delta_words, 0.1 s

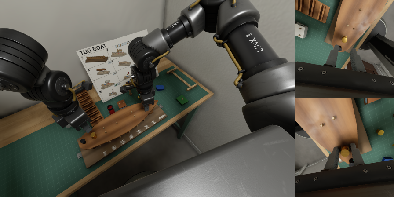R -13 503 345, 1 100 0, -34 0 94, 31. L -227 413 196, 1 100 0, 76 -1 -65, 31. Base. Camera 599, 0 79 61, 100 0 0

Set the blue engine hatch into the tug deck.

R up 23 away 1 cw 1 L right 0 B500500500
